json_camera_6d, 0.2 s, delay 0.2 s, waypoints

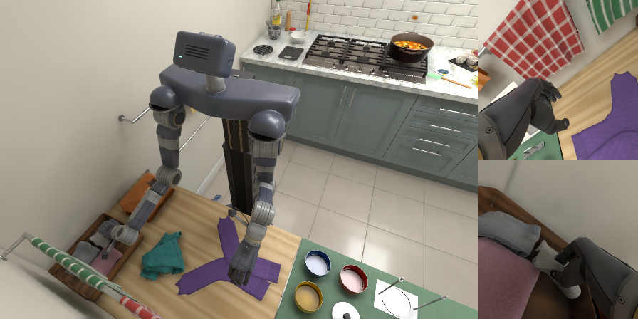R -626 368 1162, -29 50 82, -85 -52 2, 6, tips 15 34 124, 22 55 126, 5 55 127, -13 49 122, -28 49 110. L -2 391 853, -4 77 64, 51 -53 67, 47, tips 15 -16 125, 21 -78 125, 4 -78 125, -13 -78 122, -28 -80 109. Base. Camera 1899, -6 -66 -75
{"right": {"position": [-0.626, 0.368, 1.162], "rotation": [-0.438, 0.691, -0.575, -0.853, -0.522, 0.021], "gripper": 0.006, "thumb": [0.015, 0.034, 0.124], "index": [0.022, 0.055, 0.126], "middle": [0.005, 0.055, 0.127], "ring": [-0.013, 0.049, 0.122], "little": [-0.028, 0.049, 0.110]}, "left": {"position": [-0.002, 0.391, 0.853], "rotation": [-0.859, -0.354, 0.370, 0.511, -0.533, 0.674], "gripper": 0.047, "thumb": [0.015, -0.016, 0.125], "index": [0.021, -0.078, 0.125], "middle": [0.004, -0.078, 0.125], "ring": [-0.013, -0.078, 0.122], "little": [-0.028, -0.080, 0.109]}, "base": [0.000, 0.000, 0.000]}

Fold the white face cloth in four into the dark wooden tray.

{"right": {"position": [-0.636, 0.350, 1.149], "rotation": [-0.438, 0.690, -0.577, -0.851, -0.526, 0.017], "gripper": 0.001, "thumb": [0.018, 0.057, 0.116], "index": [0.020, 0.041, 0.120], "middle": [0.005, 0.046, 0.122], "ring": [-0.013, 0.048, 0.121], "little": [-0.028, 0.049, 0.110]}, "left": {"position": [-0.002, 0.391, 0.853], "rotation": [-0.859, -0.354, 0.370, 0.511, -0.533, 0.674], "gripper": 0.047, "thumb": [0.015, -0.015, 0.124], "index": [0.021, -0.078, 0.125], "middle": [0.004, -0.078, 0.125], "ring": [-0.012, -0.078, 0.121], "little": [-0.028, -0.080, 0.109]}, "base": [0.000, 0.000, 0.000]}
